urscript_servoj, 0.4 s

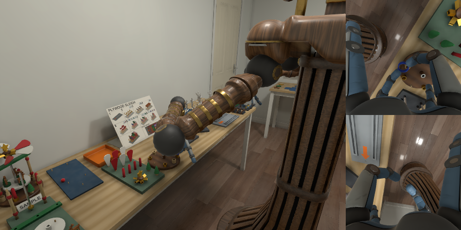R joints 106 77 -104 139 71 -90 -116, 364 -469 181, 0 1 -100, -87 49 1, 28, tips 0 -24 163, 144 0 160, -1 24 163, -146 0 158. L joints 69 65 -108 128 59 -101 -40, 468 289 100, -6 14 -99, 22 97 12, 26, tips 0 23 163, 135 0 167, 0 -23 162, -127 0 172. Torso joints 387. Base. Camera -140 1082 711, 58 -73 -35, -79 -62 -2
servoj([1.8530, 1.3454, -1.8204, 2.4187, 1.2443, -1.5767, -2.0328]) # right
rq_move(218) # right
set_thumb([0.000, -0.024, 0.163]) # right
set_index([0.144, 0.000, 0.160]) # right
set_middle([-0.001, 0.024, 0.163]) # right
set_ring([-0.146, 0.000, 0.158]) # right
servoj([1.2054, 1.1308, -1.8809, 2.2344, 1.0305, -1.7667, -0.7013]) # left
rq_move(221) # left
set_thumb([0.000, 0.023, 0.163]) # left
set_index([0.135, 0.000, 0.167]) # left
set_middle([0.000, -0.023, 0.162]) # left
set_ring([-0.127, 0.000, 0.172]) # left
set_torso([0.387])
set_base([0.000, 0.000, 0.0000])

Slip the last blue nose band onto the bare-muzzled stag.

servoj([1.8522, 1.3451, -1.8202, 2.4176, 1.2445, -1.5766, -2.0331]) # right
set_index([0.147, 0.000, 0.157]) # right
set_ring([-0.145, 0.000, 0.158]) # right
servoj([1.0666, 1.1385, -2.0561, 2.3935, 0.8553, -1.7371, -0.8266]) # left
rq_move(241) # left
set_thumb([0.000, 0.021, 0.161]) # left
set_middle([0.000, -0.020, 0.160]) # left
set_ring([-0.126, 0.000, 0.172]) # left
set_base([0.000, 0.000, -0.0002])
